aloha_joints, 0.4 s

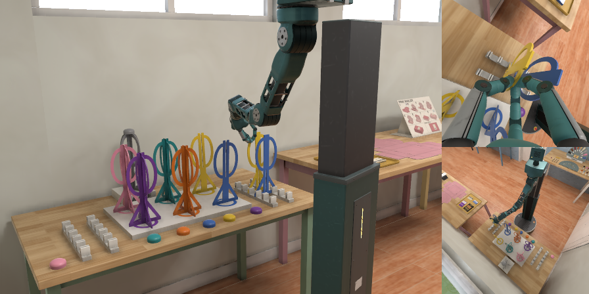R joints 22 29 71 -23 -55 163, 547 -320 1010, -12 -56 -82, -98 22 0, 0, tips 0 -11 152, 6 3 150, -7 4 150. Torso joints 831. Base. Camera -708 1168 1416, 68 -70 -22, -72 -70 -2
[0.389, 0.512, 1.247, -0.408, -0.954, 2.839, 0.00, 0.000, -0.011, 0.152, 0.006, 0.003, 0.150, -0.007, 0.004, 0.150, 0.831, 0.000, 0.000, 0.000]

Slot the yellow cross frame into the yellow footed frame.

[0.382, 0.537, 1.420, -0.319, -1.118, 2.691, 0.16, 0.000, 0.017, 0.134, -0.018, -0.013, 0.129, 0.016, -0.012, 0.130, 0.831, 0.000, 0.000, 0.000]
